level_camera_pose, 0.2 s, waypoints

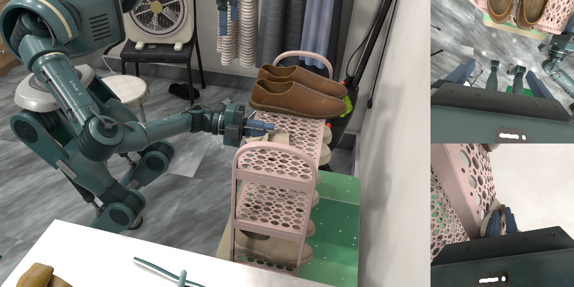R 144 659 936, 97 3 -23, 4 -100 6, 14. L 39 466 1208, 0 100 0, -28 0 -96, 110. Camera 1452, 0 60 80, 100 0 0
R536665484597503477504400506014 L510617552500600500472500404110

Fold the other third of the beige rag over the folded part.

R536663484597503477505400506029
